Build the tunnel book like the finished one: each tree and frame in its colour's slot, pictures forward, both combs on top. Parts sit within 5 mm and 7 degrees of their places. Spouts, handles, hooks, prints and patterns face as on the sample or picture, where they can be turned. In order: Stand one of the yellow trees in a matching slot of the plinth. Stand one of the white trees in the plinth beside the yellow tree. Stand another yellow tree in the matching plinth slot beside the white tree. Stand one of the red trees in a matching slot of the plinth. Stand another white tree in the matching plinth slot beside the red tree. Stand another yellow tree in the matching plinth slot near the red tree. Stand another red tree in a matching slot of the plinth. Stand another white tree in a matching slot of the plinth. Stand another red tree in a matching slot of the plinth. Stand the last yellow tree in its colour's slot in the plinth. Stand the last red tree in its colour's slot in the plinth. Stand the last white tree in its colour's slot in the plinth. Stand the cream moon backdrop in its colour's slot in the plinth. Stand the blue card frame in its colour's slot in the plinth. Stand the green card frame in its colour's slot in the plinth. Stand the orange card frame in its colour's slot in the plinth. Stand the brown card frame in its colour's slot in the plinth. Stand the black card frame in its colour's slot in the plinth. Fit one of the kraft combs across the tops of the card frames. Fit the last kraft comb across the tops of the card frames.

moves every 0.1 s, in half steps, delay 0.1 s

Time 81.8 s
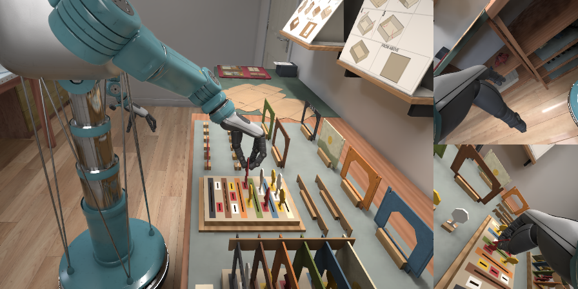C529 R529595400509598482600491498000t514538625i521553626m504555625e463512358 L422650547499600500402499479096t515512623i521394624m504394625e401534565

hold
R500498503494500499500
R498496504490502500500
hold
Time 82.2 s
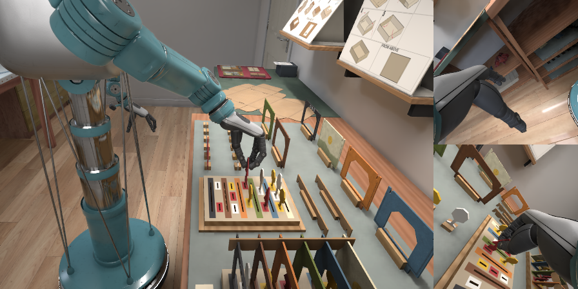C529 R529595400509597479600490499000t514538624i521553626m504555625e463512358 L422650547499600500402499479096t515512623i521394624m504394625e401534565

hold
hold
R500506500
R500512500
R500514500
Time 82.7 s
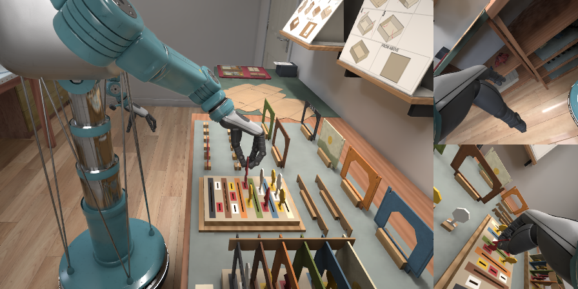C529 R528595400509597478600490498000t514538624i521553626m504555625e463513359 L422650547499600500402499479096t515512623i521394624m504394625e401534565

R499510498
R500508500
R500506503
R500504497508500501500
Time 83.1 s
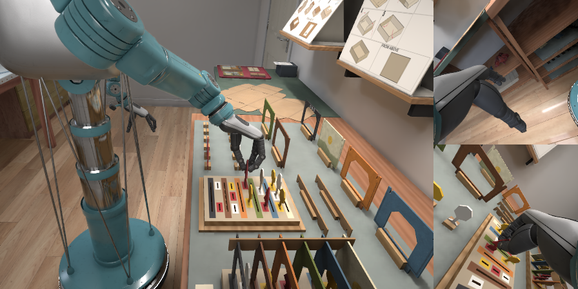C529 R528597400509597478600490498000t514538624i521553626m504555625e463514360 L422650547499600500402499479096t515512623i521394624m504394625e401534565

R500504490517500500500e494486482
hold
R499500496506500501500
R500500500
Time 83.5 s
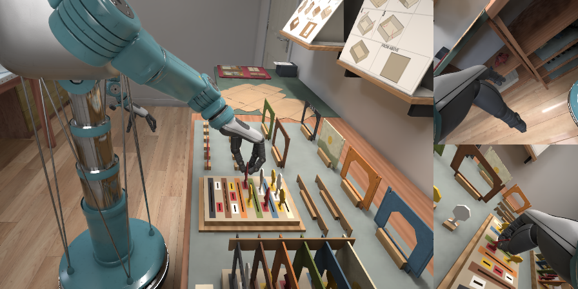C529 R528598399509598485600490497000t514538624i521553626m504555625e462513358 L422650547499600500402499479096t515512623i521394624m504394625e401534565

hold
hold
R500506497503500500500
R499510496507500500500
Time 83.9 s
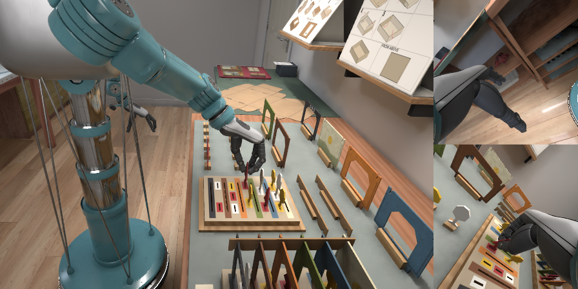C529 R528598399508599486600491497000t514538624i521553626m504555625e462512358 L422650547499600500402499479096t515512623i521394624m504394625e401534565

R498512494509500499500
R499510496509500499500t501502499i500499499
R500506497t500501500i500499500
Rt500499500i500501500m500501500
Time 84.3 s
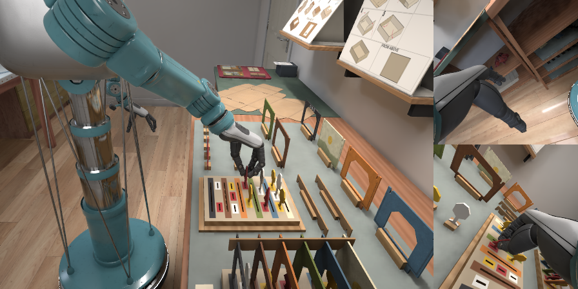C529 R528600399509599491600491497000t514538624i521553626m504555625e461513357 L422650547499600500402499479096t515512623i521394624m504394625e401534565

Rt500499500i500501500m500502500
Rt500498500i500502500m500503500
Rt500497500i500503500m500503500
Rt500494500i500507500m500506500
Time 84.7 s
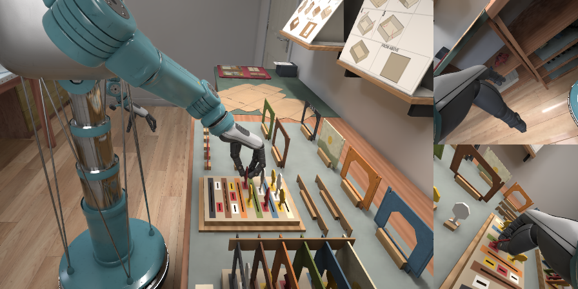C529 R528600398509599492600491497003t514537624i521554626m504556625e461513357 L422650547499600500402499479096t515512623i521394624m504394625e401534565

Rt500496500i500507500
Rt501497500
hold
R500498500
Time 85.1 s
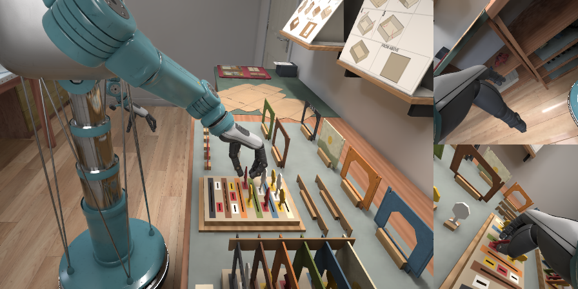C529 R528600398509599492600491497014t514532625i521561626m504562625e461513357 L422650547499600500402499479096t515512623i521394624m504394625e401534565

R501486502
R500470507
R499452530501500502500
R497440554501498502500m500499500
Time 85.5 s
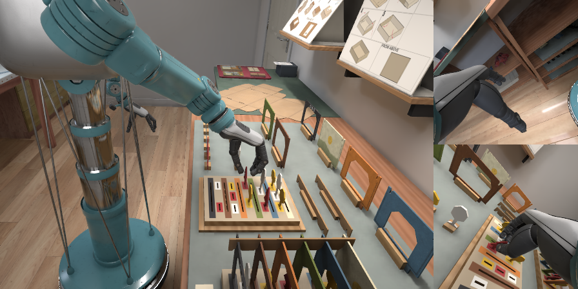C529 R528597399509599492600491497015t515532624i521562626m504562625e461511356 L422650547499600500402499479096t515512623i521394624m504394625e401534565

R495448582503496500500
R494468602504496502500e531518540
R494486612504496502500e533528557
R494494615503496500500e530534567
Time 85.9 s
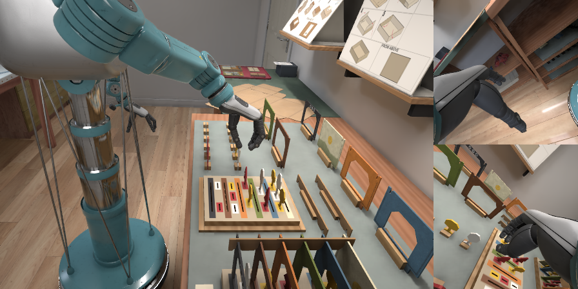C529 R527587415508600494600492498015t515532624i521562626m504561625e465512360 L422650547499600500402499479096t515512623i521394624m504394625e401534565

R492498613503496500500e526536575
R492500613504496502500e524534579
R492502613504496502500e522530583
R492502613503496500500e518526588
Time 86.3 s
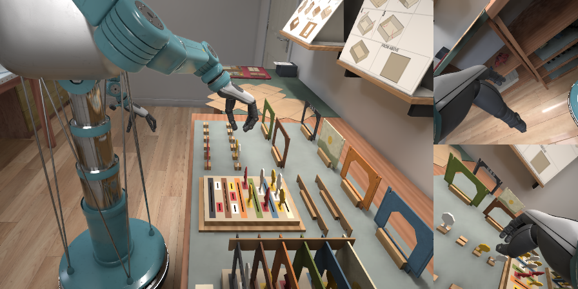C529 R526587440507600497600493501015t515532624i521562626m504561625e471519375 L422650547499600500402499479096t515512623i521394624m504394625e401534565

R493504608503496500500e514522588
R494508598503496500500e508518580
R496512570503496500500e505512558
R498514538
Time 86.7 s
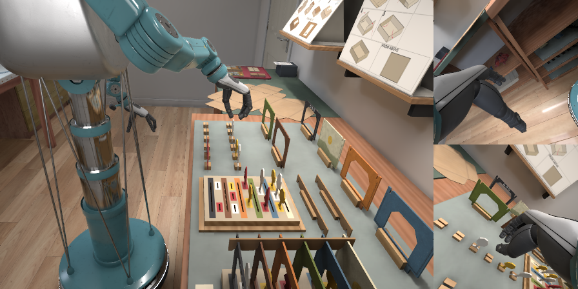C529 R524588463506600499600494504015t515532624i521562626m504561625e474524394 L422650547499600500402499479096t515512623i521394624m504394625e401534565

R500510514
R500504503
hold
hold
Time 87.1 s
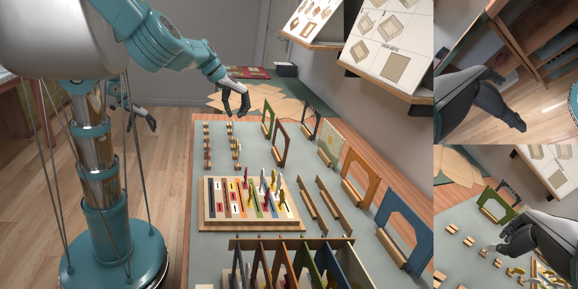C529 R524590468506600500600494505015t515532624i521562626m504561625e474525399 L422650547499600500402499479096t515512623i521394624m504394625e401534565

R500510500
R498520501
R498534501
R500540500
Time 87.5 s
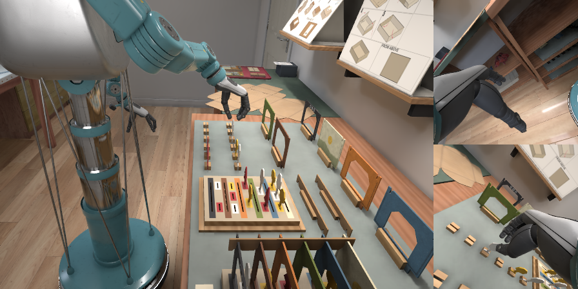C529 R524592468506600500600494505015t515532624i521562626m504561625e473526399 L422650547499600500402499479096t515512623i521394624m504394625e401534565

R499536498
R500526500
R500514500
hold
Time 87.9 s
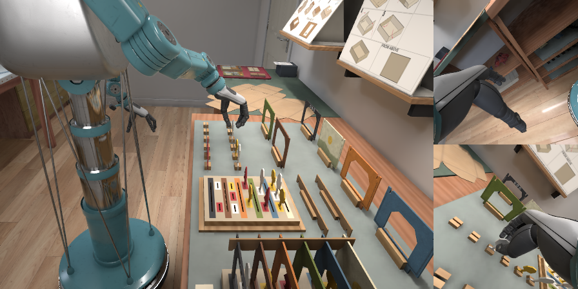C529 R524599468506600500600494505015t515532624i521562626m504561625e471528402 L422650547499600500402499479096t515512623i521394624m504394625e401534565

hold
Rt500503500i500496500m500497500
Rt500505500i500494500m500495500
Rt500505500i500494500m500495500
Rt500505500i500493500m500495500
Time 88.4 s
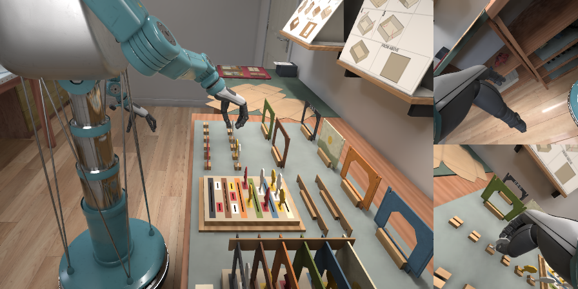C529 R524600468506600500600494505010t515534625i521559626m504559625e471528402 L422650547499600500402499479096t515512623i521394624m504394625e401534565

Rt500505500i500493500m500495500
Rt500505500m500495500
R500498500t500501500m500499500
R500494500t500503498
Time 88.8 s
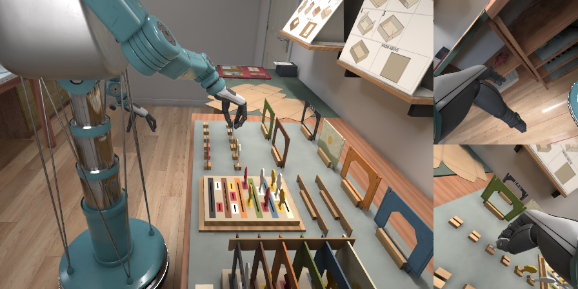C529 R524599468506600500600494505000t515538625i522553626m504553626e471528402 L422650547499600500402499479096t515512623i521394624m504394625e401534565

R500486500t500503498
R502474499i499498499
R502468499m500499499
R501472502
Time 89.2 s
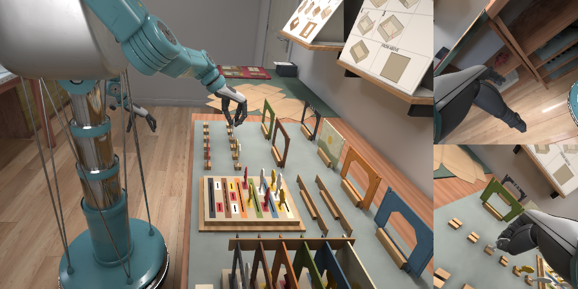C529 R524596468506600500600494505000t515538624i522552626m504554626e472527401 L422650547499600500402499479096t515512623i521394624m504394625e401534565

R498480501e510490493
R500490500
hold
hold
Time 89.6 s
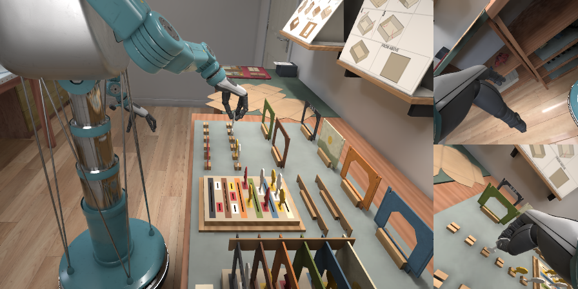C529 R524592468506600500600494505000t515538624i521552626m504554625e474526399 L422650547499600500402499479096t515512623i521394624m504394625e401534565

hold
R500486497
R500472490
R499458464
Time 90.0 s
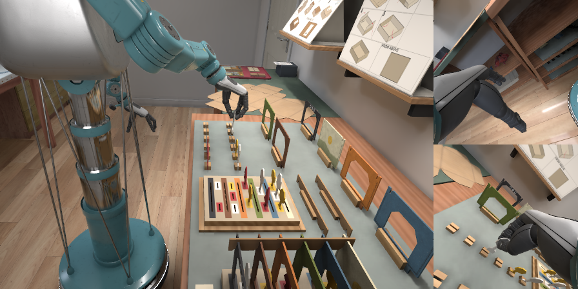C529 R524590468506600500600494505000t515538624i521552626m504554625e474525399 L422650547499600500402499479096t515512623i521394624m504394625e401534565

R496452436497500500500
R495462410494500499500
R496478395494502499500e489472409
R497492389494502499500e482468410
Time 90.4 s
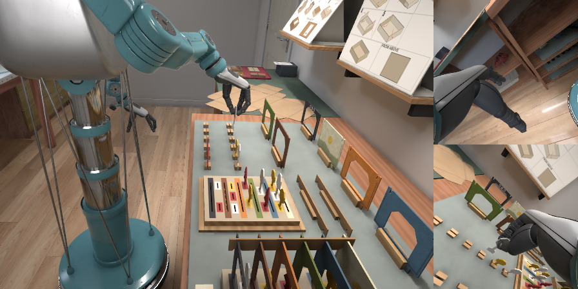C529 R523582453507600497600493505000t515538624i521552626m504554625e474522386 L422650547499600500402499479096t515512623i521394624m504394625e401534565

R497498389494502499500e476466411
R496502387493502497500e470464416
R496502387e468460420
R496500387494500499500e465456424
